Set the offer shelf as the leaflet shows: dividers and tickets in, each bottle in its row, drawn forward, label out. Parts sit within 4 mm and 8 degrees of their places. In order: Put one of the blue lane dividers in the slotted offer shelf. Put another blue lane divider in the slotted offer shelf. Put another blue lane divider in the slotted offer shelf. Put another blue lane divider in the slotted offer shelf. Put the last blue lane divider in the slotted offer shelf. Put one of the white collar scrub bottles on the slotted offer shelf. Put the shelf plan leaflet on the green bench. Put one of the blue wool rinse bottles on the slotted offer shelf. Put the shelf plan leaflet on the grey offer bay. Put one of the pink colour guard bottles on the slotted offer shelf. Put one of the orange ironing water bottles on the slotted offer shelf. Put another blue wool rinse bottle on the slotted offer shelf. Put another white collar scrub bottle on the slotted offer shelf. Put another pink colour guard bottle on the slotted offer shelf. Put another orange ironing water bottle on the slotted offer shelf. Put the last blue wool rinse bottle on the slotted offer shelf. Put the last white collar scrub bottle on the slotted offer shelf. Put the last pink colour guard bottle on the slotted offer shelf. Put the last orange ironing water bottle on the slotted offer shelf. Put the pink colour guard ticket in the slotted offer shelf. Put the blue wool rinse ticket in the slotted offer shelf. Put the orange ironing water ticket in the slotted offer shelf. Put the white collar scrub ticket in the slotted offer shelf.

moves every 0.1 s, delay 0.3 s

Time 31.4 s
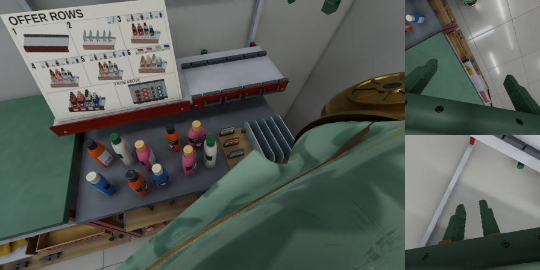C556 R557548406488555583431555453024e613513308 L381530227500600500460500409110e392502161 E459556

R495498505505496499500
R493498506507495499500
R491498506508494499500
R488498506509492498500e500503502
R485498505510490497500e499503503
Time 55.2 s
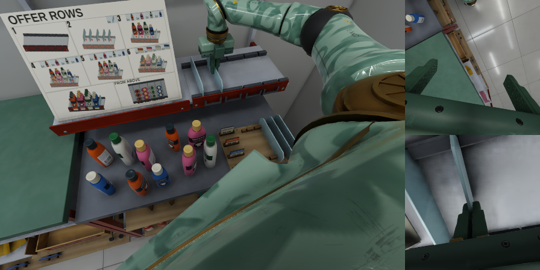C556 R512611399500600502596500526003e565549350 L381529226500600500459500409110e392502161 E459556

R500500500500500500521
hold
hold
hold
R501498500
R501489500
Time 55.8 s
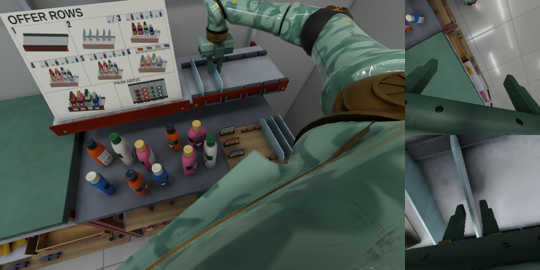C556 R512611399500600502596500526024e565549349 L381529226500600500459500409110e392502161 E459556

R501479499
R503477496
R508481493
R517491487
R526500481
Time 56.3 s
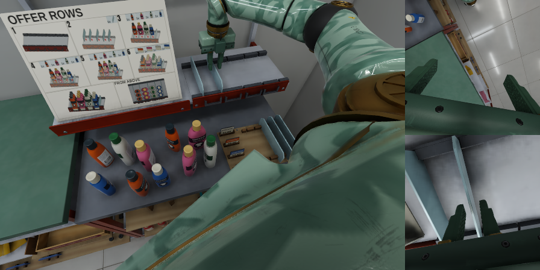C556 R512605399500600502597500526024e566547349 L381529226500600500459500409110e392502161 E459556

R535508472
R540514466
R541518463499500499500
R542521462
R540525464
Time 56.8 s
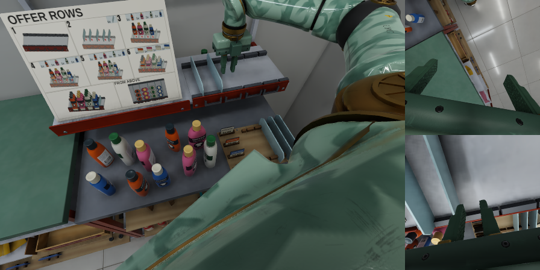C556 R527605386500600502596500526024e585543342 L381529226500600500459500409110e392502161 E459556

R540530466
R539533469
R538535471
R538536471
R536535473
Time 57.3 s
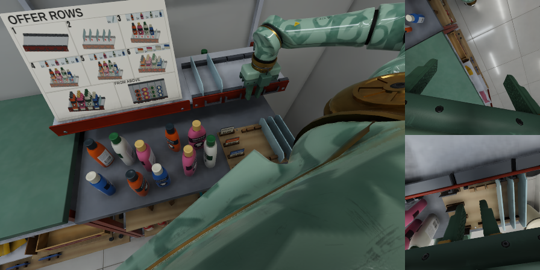C556 R547618369501600502596499527024e601537330 L381529226500600500459500409110e392502161 E459556

R532532475
R528529479
R519523486
R510518493
R504510497
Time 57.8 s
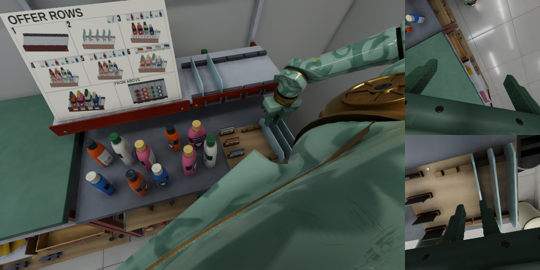C556 R566637354500600501596499527024e607531323 L381529226500600500459500409110e392502161 E459556

R501503499
hold
hold
hold
R500511500
R500522499
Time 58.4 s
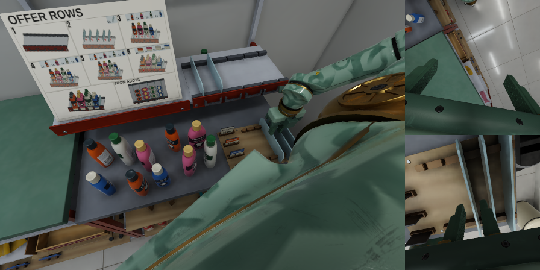C556 R570644351500600501596499527024e607532324 L381529226500600500459500409110e392502161 E459556

R500525500
R500521501
R500513500
hold
hold
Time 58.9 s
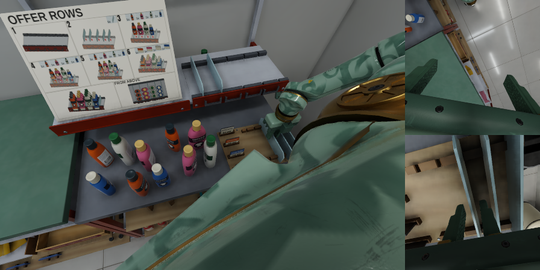C556 R570653351500600501596499527024e604537327 L381529226500600500459500409110e392502161 E459556

R500499500501500500476
hold
hold
hold
hold
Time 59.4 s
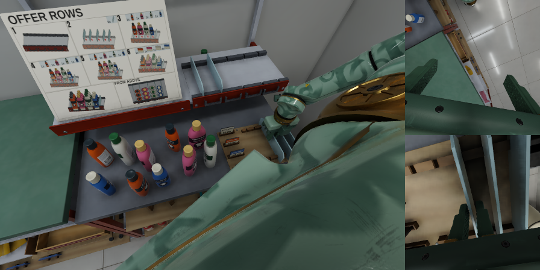C556 R570655351500600502596499527003e603539328 L381529226500600500459500409110e392502161 E459556

hold
R500491500
R500480500
R498472500
R496466499e513483485
R492456500500500500500e513480482
R488448501e512478481
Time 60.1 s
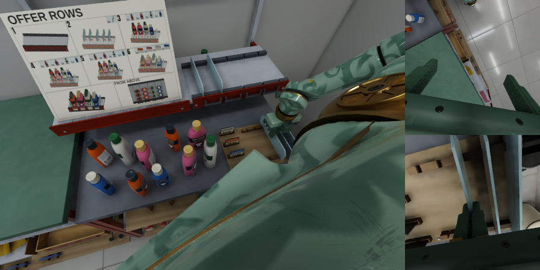C556 R570649351501600502596499527003e604536326 L381529226500600500459500409110e392502161 E459556

R486444501500500500500
R485443503
R485447505501500500500
R485455509
R483465518
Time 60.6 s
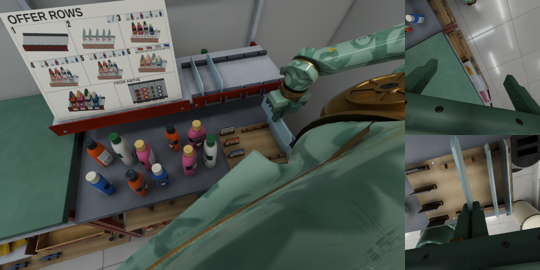C556 R564622352500600503596499526003e611525317 L382529226500600500459500409110e392502161 E459556

R481477527500500501500
R476486539
R474492548
R472495553501500500500
R472498554
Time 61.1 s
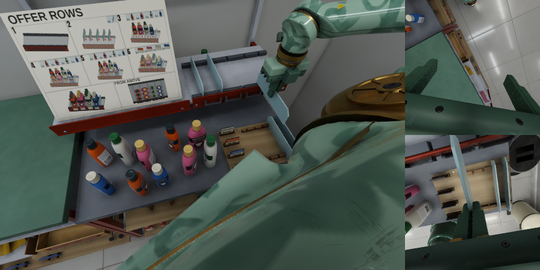C556 R555602362500600504596499526003e610522317 L382529226500600500459500409110e392502161 E459556

R472499554502500500500
R473499552e459525531
R476500545e461515525
R481501537503500500500e466512519
R488507523
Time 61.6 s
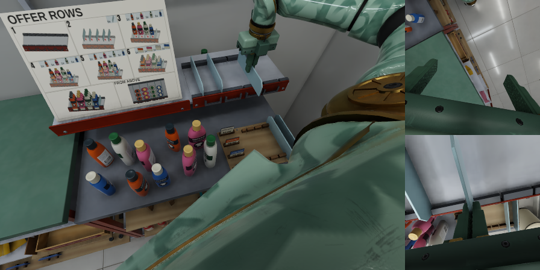C556 R540601390499600504597500526003e595540335 L382529226500600500459500409110e392502161 E459556

R494511512
R499508506
hold
hold
hold
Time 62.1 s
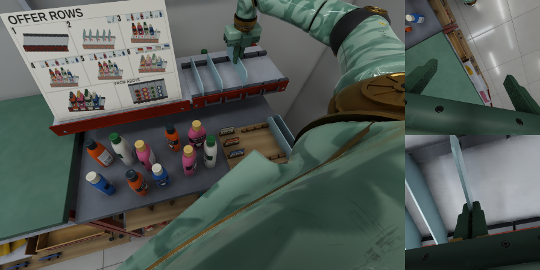C556 R533604405499600506597499526003e579547345 L381529226500600500459500409110e392502161 E459556

hold
R500500500
R500502499
R499504499
R500505499
R500505499
R501504499
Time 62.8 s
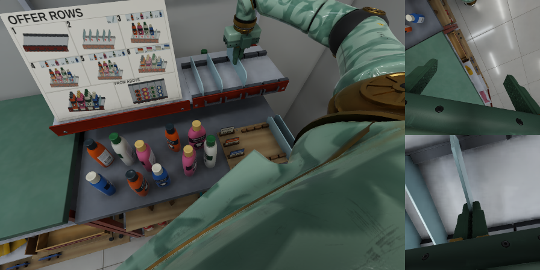C556 R533605405500600506597499526003e579548345 L381529226500600500459500409110e392502161 E459556

R501504498
R500505498499500499500
R500505499498500499500
R500505501498500500500
R500505501498500500500
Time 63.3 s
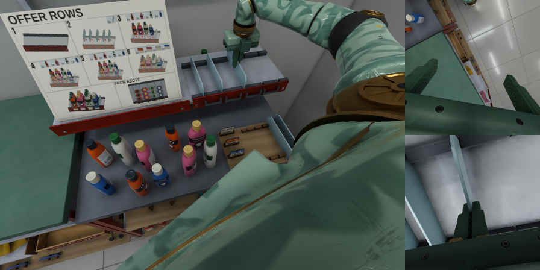C556 R533608404500600506597499526003e579549344 L381529226500600500459500409110e392502161 E459556

R500505500
R500504500499500499500
R500503500
hold
hold
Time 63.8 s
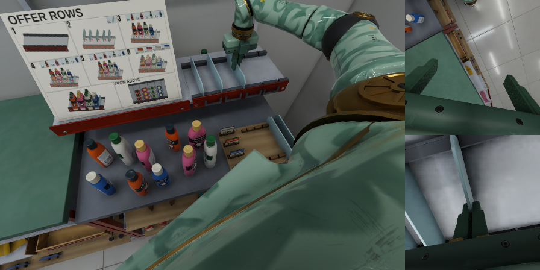C556 R532611404501600502597499526003e576550345 L381529226500600500459500409110e392502161 E459556

R500500500500500500500
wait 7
R500499500500500500521
R500500500
hold
hold
hold
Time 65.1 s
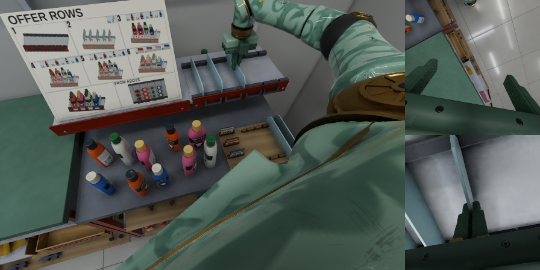C556 R532611404501600502597498526005e576550346 L381529226500600500459500409110e392502161 E459556

R500492499
R501481499
R504476498
R508479494
R516487486
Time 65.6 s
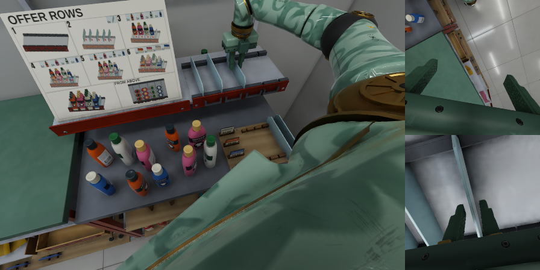C556 R532607404501600502597498526024e576548345 L381529226500600500459500409110e392502161 E459556

R527497477
R535507467
R537515459
R536522456499499500500
R536528456
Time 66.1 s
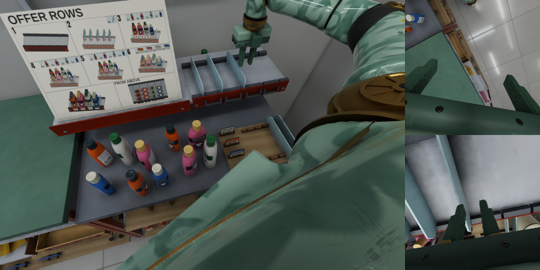C556 R543603395501600503597498526024e591542338 L381529226500600500459500409110e392502161 E459556

R534534458
R533538461
R533540463
R533541464
R531539466
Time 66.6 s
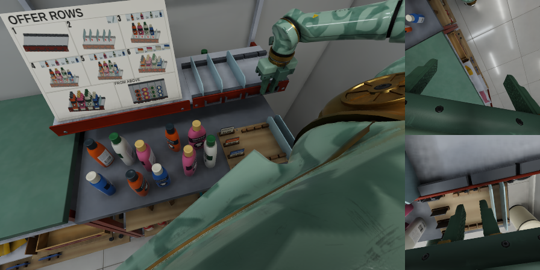C556 R560617374502600502596498527024e604531327 L381529226500600500460500409110e392502161 E459556

R528536470500501500500
R521530477
R512524487
R505515494
R502506498
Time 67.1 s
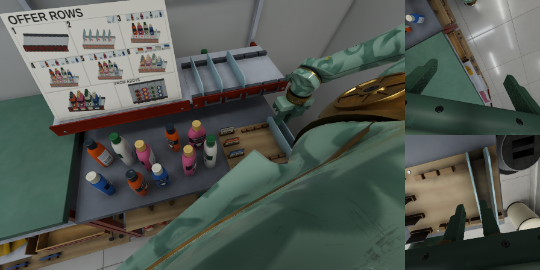C556 R577640355501600502596498526024e607527322 L381529226500600500459500409110e392502161 E459556

hold
hold
R500511499
R500522499
R500525500
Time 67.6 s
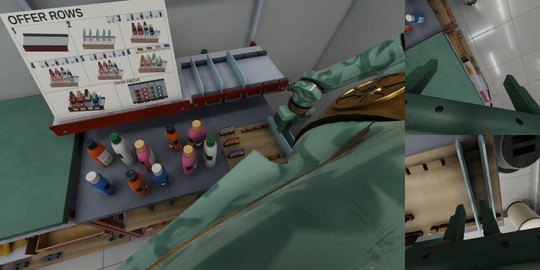C556 R579644354501600502596498527024e607529323 L381529226500600500459500409110e392502161 E459556

R500521501
R500512500
R500504499
hold
R501499500500500500476
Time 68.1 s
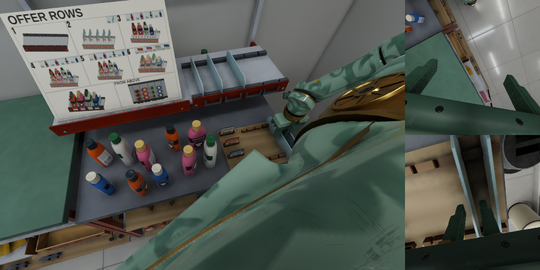C556 R579655353501600501596499527024e604537327 L381529226500600500459500409110e392502161 E459556

hold
hold
R500500500
hold
hold
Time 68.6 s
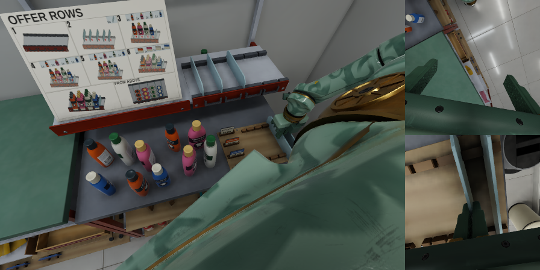C556 R579655353501600501596499527003e604537327 L381529226500600500459500409110e392502161 E459556

R500491500
R500480500
R499472500
R498466500e510480486
R495456502500501500500e512476481
R493448503500502501500
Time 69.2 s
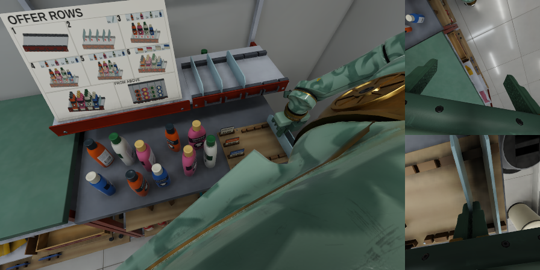C556 R579649354501600502596498527003e606531324 L381529226500600500459500409110e392502161 E459556

R491443503500502501500
R491443504501502500500
R491447507
R490454510500501501500
R488466518
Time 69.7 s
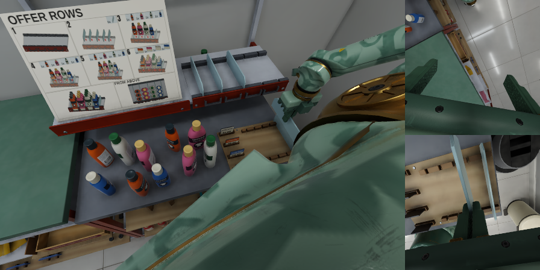C556 R576626355501600503597499524003e611520315 L381529226500600500459500409110e392502161 E459556

R486476528e497509511
R483485541501499500500e492522524
R480491550
R478496554501499500500
R478498555501498500500
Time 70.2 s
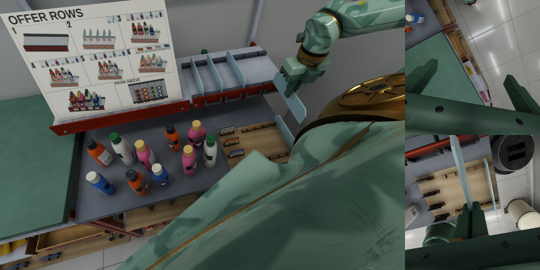C556 R570604363500600503597499523003e611514312 L381530227500600500460500409110e392502161 E459556

R478498555502498500500
R479499554
R482501547502499500500
R485503537
R490507525
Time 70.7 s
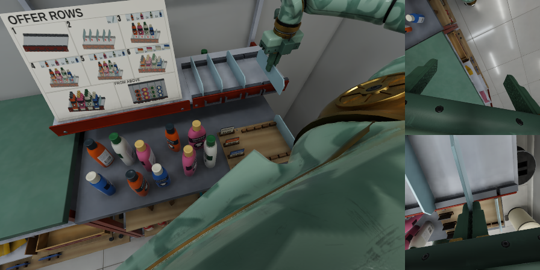C556 R559601392500600504597499525003e600535331 L381529226500600500459500409110e392502161 E459556

R494510514
R498507506
hold
hold
hold
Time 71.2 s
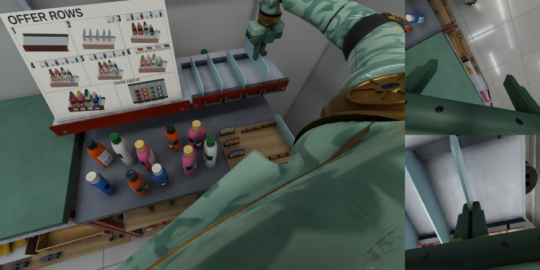C556 R552604409500600505597499526003e585549341 L381530226500600500459500409110e392502161 E459556

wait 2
R500502499
R500504499
R500505499
R500505499
R500505498
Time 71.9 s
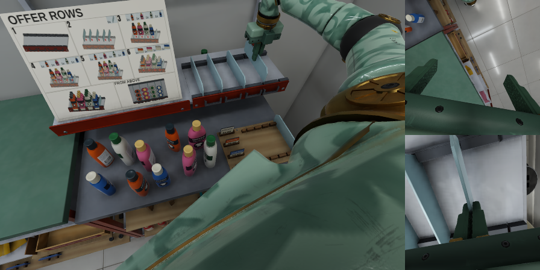C556 R552605409500600506597499526003e584549341 L381529226500600500459500409110e392502161 E459556

R500505498
R500504499499500500500
R500505500498500500500
R500505501498500500500
R500505501498500499500
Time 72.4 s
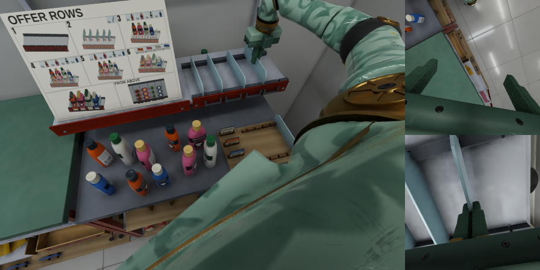C556 R551608409500600505597499526003e584550341 L381529226500600500459500409110e392502161 E459556

R500505500
R500504500499500499500
R500502500499500500500
hold
hold
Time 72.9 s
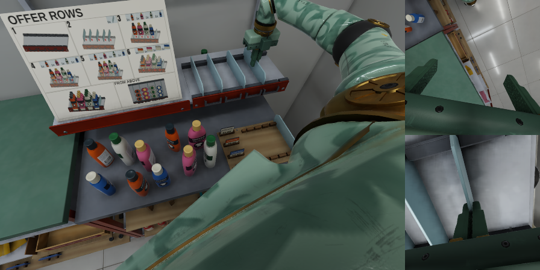C556 R551611409501600502597499526003e582552342 L381529226500600500459500409110e392502161 E459556

R500501500500500500521
hold
hold
hold
R501493499
